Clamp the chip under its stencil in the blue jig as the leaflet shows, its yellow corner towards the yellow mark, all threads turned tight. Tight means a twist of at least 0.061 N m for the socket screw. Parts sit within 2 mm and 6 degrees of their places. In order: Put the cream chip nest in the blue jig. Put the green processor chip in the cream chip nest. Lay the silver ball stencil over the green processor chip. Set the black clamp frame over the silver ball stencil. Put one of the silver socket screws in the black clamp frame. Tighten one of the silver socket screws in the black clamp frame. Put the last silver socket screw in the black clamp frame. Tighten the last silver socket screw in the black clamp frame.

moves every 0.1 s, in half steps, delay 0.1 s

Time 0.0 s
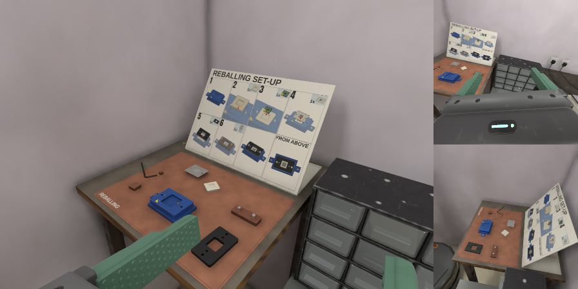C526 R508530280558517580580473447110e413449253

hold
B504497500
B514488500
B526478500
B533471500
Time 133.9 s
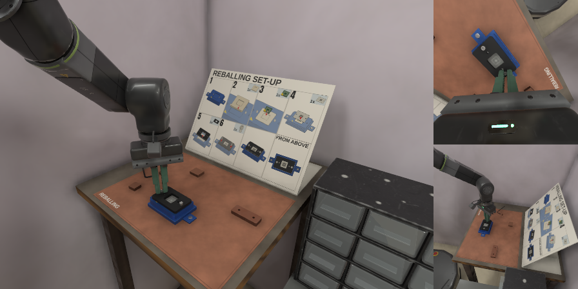C526 R467592379500600500402500481006e444471314

R499506498501610502500
R499506498500610500500
R499506498500610500500
R499506498500610500500
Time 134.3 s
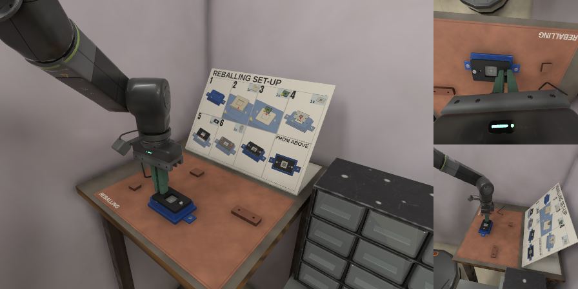C526 R467592379500600500420500560006e444471314

R499506498500610500500
R499506498500610500500
R499506498501610502500
R499506498503610501500
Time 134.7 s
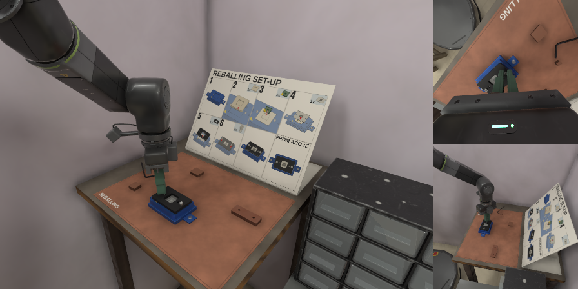C526 R467592379500600500491500600006e444471314

R499506498500610500500
R499506498500610500500
R499504498500610500500
R499502498500608500500
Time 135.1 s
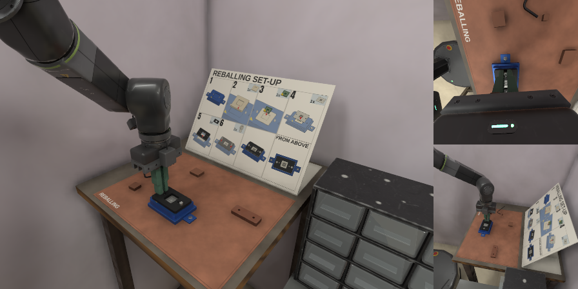C526 R467592379500600500568500573006e444471314

R499500498500592500500
R499500498500572500510
R499498498502540499500
R499498498502514499500
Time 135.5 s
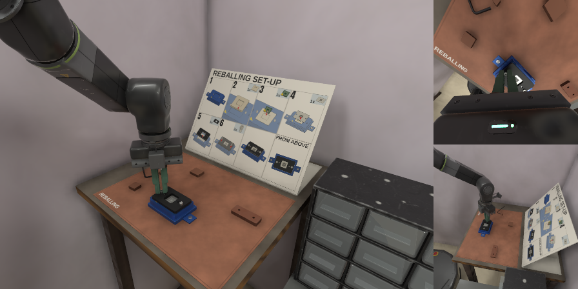C526 R467592379500600500599500513006e444471314

hold
hold
hold
R499500498501470502500
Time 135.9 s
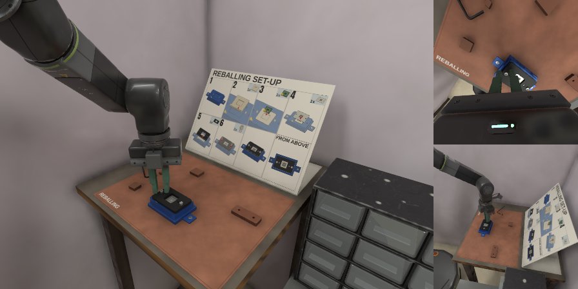C526 R467592379501600500600499506016e444471314

R499500498501438502500
R501498497500416500500
R501498497500400500500
R499498498500392500500
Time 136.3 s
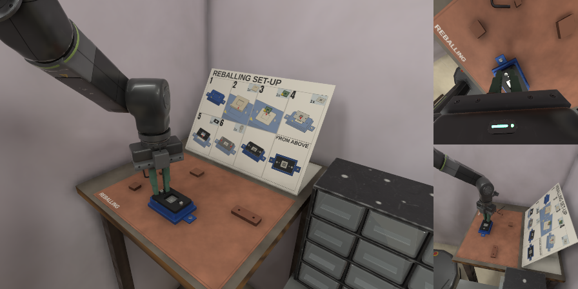C526 R467592379500600500584500554016e444471314

R500498500500390500500
R501498497500390500500
R501500497500392500500
R501498497500392500500
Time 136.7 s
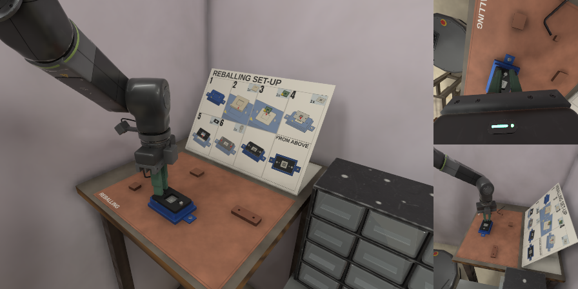C526 R467592379500600500516500599016e444471314

R499498498500390500500
R499498498500390500500
R499500498500390500500
R501500497500390500500
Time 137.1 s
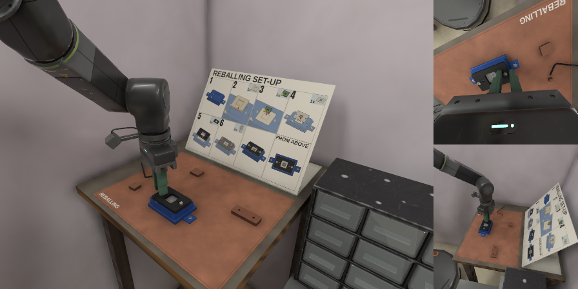C526 R466592379500600500438500578016e444471314

R501498497500392500500
R501498497500392500500
R499498498500390500500
R499498498500390500500
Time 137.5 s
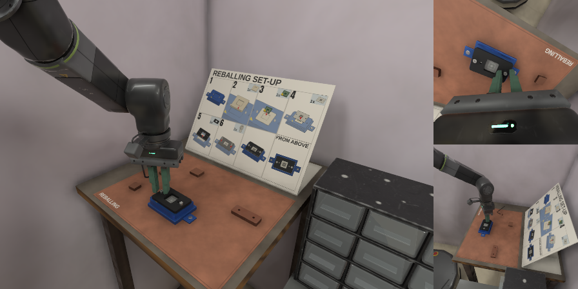C526 R467592379500600500400500506016e444471314

R502498499500390500500
R502498499500392500500
R499500498500392500500
R498500497500390500500
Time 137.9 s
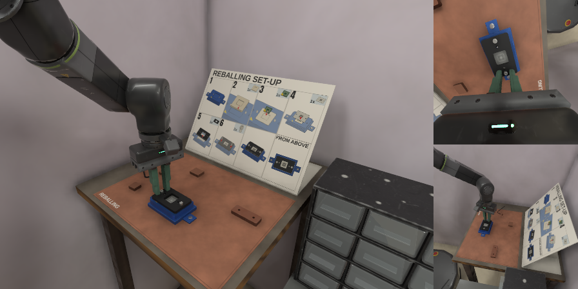C526 R467592379500600500428500430016e444471314

R501498497500390500500
R501498497500390500500
R501498497500392500500
R499498498500392500500
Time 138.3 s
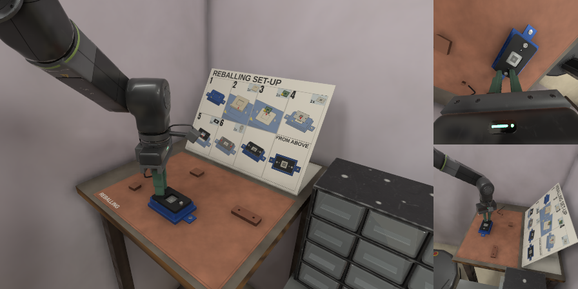C526 R467592379500600500504500400016e444471314

R499498498500390500500
R501498497501390502500
R501500497501394502500
R501498497500408500500
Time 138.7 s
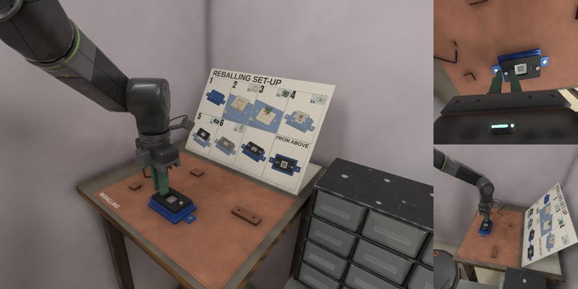C526 R467592379500600500577500436016e444471314

R499498498500428500484
R499498498500462500500
hold
R501498497502502499500
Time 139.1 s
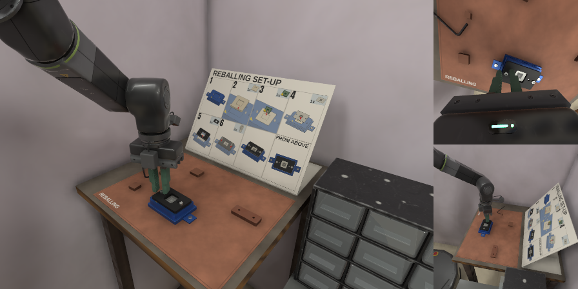C526 R466592379500600500597500474015e444471314

R499498498501508502500
R499498498501530502500
R499498498500554500500
R499498498500580500500
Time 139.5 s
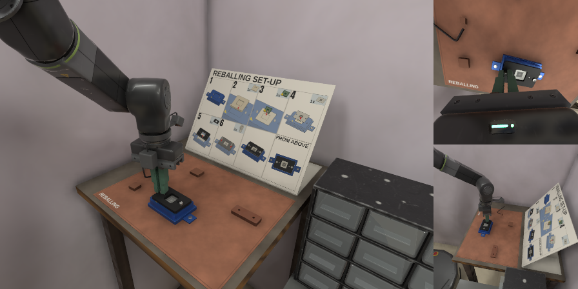C526 R467592379500600500591500459007e444471314

R499500498500600500500
R499500498500608500500
R499502498500608500500
R499504498500610500500
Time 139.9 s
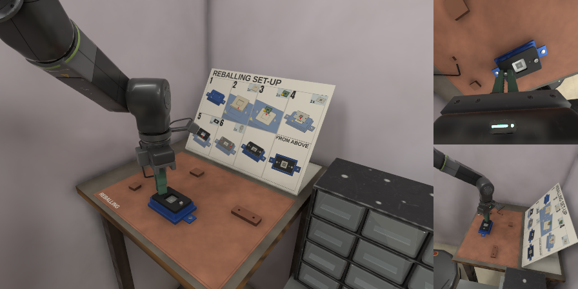C526 R467592379500600500538500408007e444471314

R499506498500610500500
R499508498500610500500
R499510498500610500500
R499512498500610500500
